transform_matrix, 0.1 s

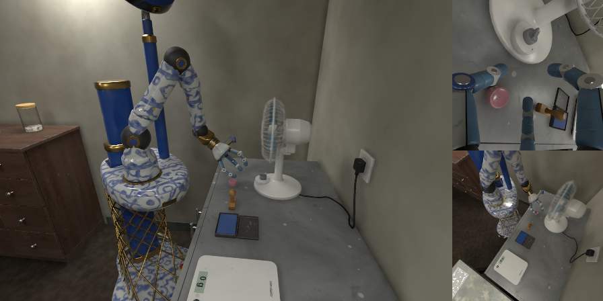R 273 362 882, 72 34 -61, 64 -65 40, 64, tips 0 -40 147, 35 20 147, -35 20 147. Camera 954 -238 1350, -73 56 -38, 61 79 -1
matrix: 0.257 0.643 0.721 0.273 0.681 -0.650 0.337 0.362 0.686 0.404 -0.605 0.882; gripper: 0.064; thumb: 0.000 -0.040 0.147; index: 0.035 0.020 0.147; middle: -0.035 0.020 0.147

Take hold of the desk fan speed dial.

matrix: 0.096 0.673 0.734 0.288 0.661 -0.594 0.458 0.381 0.744 0.441 -0.502 0.888; thumb: 0.000 -0.039 0.147; index: 0.035 0.021 0.147; middle: -0.035 0.021 0.146
